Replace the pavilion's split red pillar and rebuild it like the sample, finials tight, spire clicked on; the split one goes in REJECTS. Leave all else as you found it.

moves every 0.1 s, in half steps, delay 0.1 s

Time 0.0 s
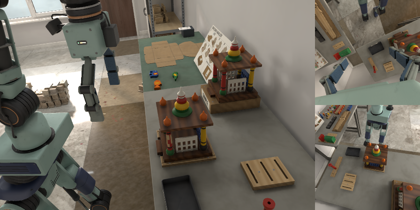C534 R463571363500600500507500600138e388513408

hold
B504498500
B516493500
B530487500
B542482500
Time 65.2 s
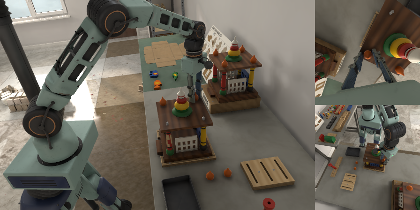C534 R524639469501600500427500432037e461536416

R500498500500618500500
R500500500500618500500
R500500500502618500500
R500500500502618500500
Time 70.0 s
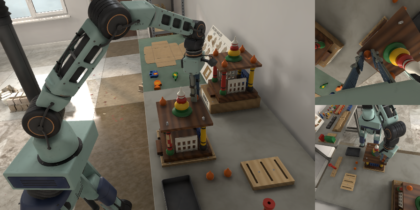C534 R524639469500600500470500405027e463537413

R500502500500432500500
R500502500500476500500
hold
hold
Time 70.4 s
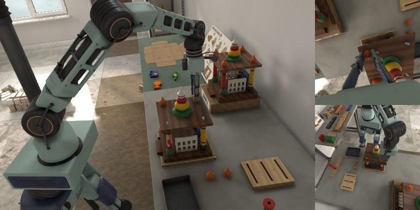C534 R524638469501600500512500401027e464538411

R500502500500550500510
R500502500500600500509
R500502500502620500500
R500498500502620500500
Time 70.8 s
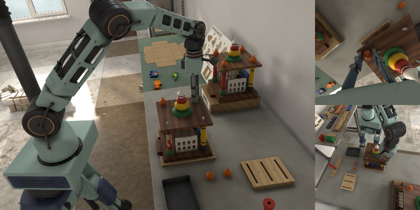C534 R524639469500600500464500407036e463538413

R500498500502618500500
R500498502500618500500
R500500500500620500500
R500500500500620500500
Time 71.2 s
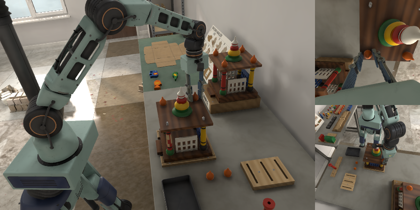C534 R524639469500600500405500469036e459536418

R500500500500620500500
R500500500500618498500
R500500500502618498500
R500498500502618500500
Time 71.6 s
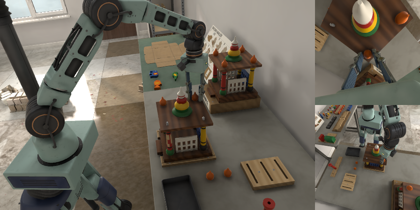C534 R524639469501600500417501556036e456535424

R500500500502618500500
R500502500500618500500
R500500500500620500500
R500500500502620500500
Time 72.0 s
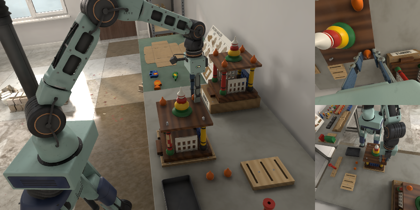C534 R524639469501600500492500600036e453534429

R500500500502618500500
R500500500502618500500
R500500500500618500500e484506531
R500500500500618500500
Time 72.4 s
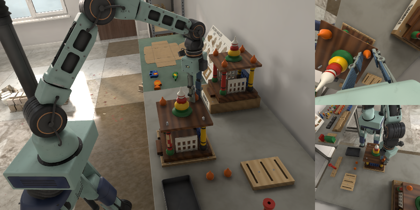C534 R524639469501600500573500568036e450535434

R500500500502618500500
R500500500502620500500
R500500500500620500500
R498500500500618500500
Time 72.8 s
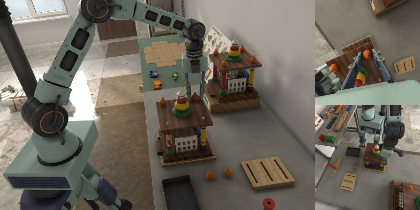C534 R524639469500600500599500485036e447536440

R500500500500618500500
R500500500500610500487
R500502500500564500500
R500500500500510500500
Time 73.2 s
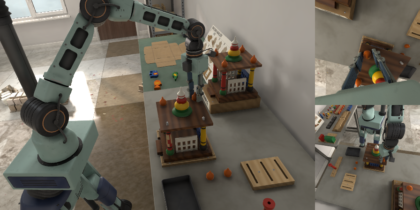C534 R524639469500600500557499418033e444538446

R500500500500448500500
R500500500500404500500
R500500498500386500494
R500500498500380500500
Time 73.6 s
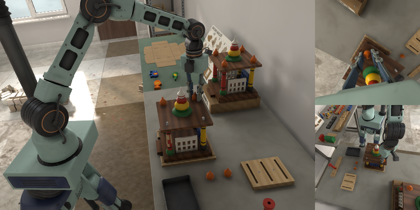C534 R524639469500600500587500451027e445537444

R502500498500380500500
R502500498498384500500
R502500498498382500500
R502500498500380500500
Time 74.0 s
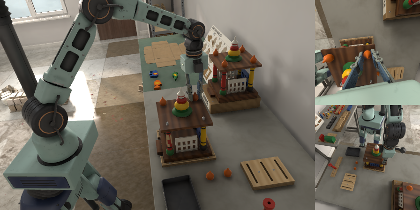C534 R524639469500600499593500538027e448535438

R504500497500384500500e509496480
R504500499500382500500
R504500499498382500500
R504500499498382500500
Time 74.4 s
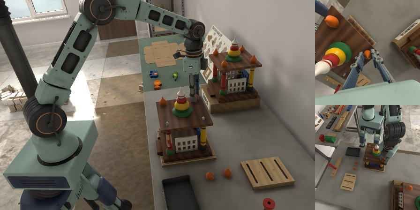C534 R523639469500600500528500596027e450534433

R504500499500384500500
R504500499500382500500
R504500501500382498500
R504500501500380498500
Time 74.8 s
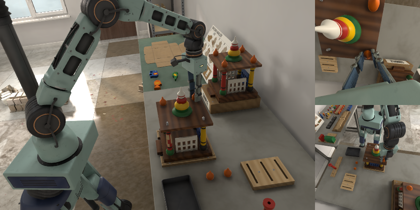C534 R523639469500600500443500582027e454534427

R504500501500382500500
R504500501498380500500
R502500502500382498500
R502500502500382500500
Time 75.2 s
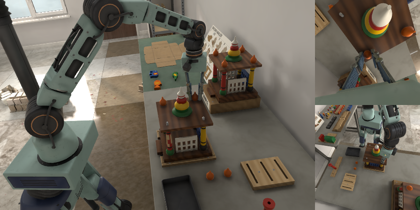C534 R524639469500600499400500508027e457535422

R502500502500382500500
R502500502500384500500
R502500502500380500500
R502500502500382500500
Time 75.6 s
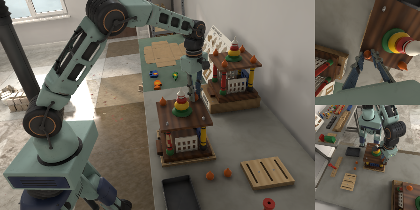C534 R524638469501600500431500427027e460536416

R500500502498382500500
R500500502498390500500
R500500500500432502500
R502500500500474502500
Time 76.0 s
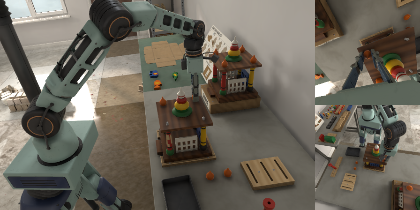C534 R524638469501600500506500400027e464538411

hold
hold
R500500500500552498510
R500500500500602498509
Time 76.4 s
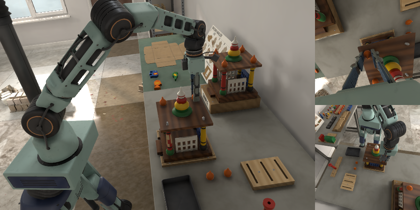C534 R524638469500600500507500400027e465539410

R500500500502618500500
R500500500502618500500
R500500500500618500500
R498500502500618500500
